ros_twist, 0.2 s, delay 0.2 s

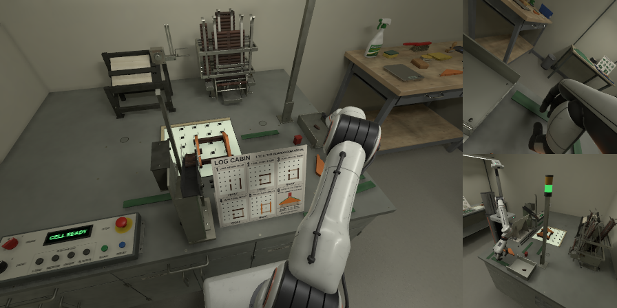R 617 -554 836, -1 2 -100, -1 -100 -2, 14, tips 25 41 154, 25 92 156, 9 62 105, -14 57 94, -30 55 85. Base. Head -12 47. Camera 20 138 1642, 67 -14 -73, -21 -98 0

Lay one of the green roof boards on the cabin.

twist: {linear: {x: -0.014, y: -0.034, z: -0.005}, angular: {x: -0.01, y: 0.00, z: 0.01}}
gripper: {position: 0.014}
thumb: {thumb_x: 0.000, thumb_y: 0.000, thumb_z: 0.000}
index: {index_x: 0.000, index_y: 0.000, index_z: 0.000}
middle: {middle_x: 0.000, middle_y: 0.000, middle_z: 0.000}
ring: {ring_x: 0.000, ring_y: 0.000, ring_z: 0.000}
little: {little_x: 0.000, little_y: 0.000, little_z: 0.000}
cmd_vel: {linear: {x: 0.000, y: 0.000}, angular: {z: 0.00}}
head: {pan: 0.00, tilt: 0.00}
